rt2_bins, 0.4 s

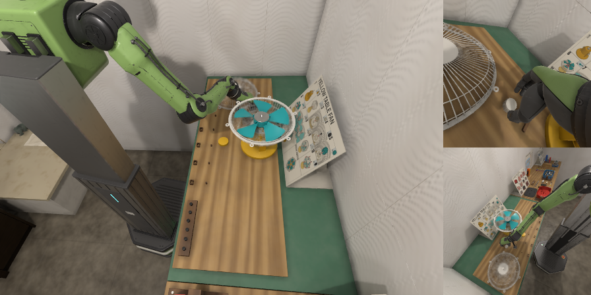R 418 -488 52, 0 0 -100, 51 -86 0, 45, tips 15 17 124, 21 77 125, 4 77 125, -12 78 122. Base. Camera -459 -650 887, 57 21 -79, 26 -96 -7

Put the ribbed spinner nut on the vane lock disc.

0 128 128 114 128 128 141 134 128 128 128 128 128 128 128 128 128 128 128 128 128 128 128
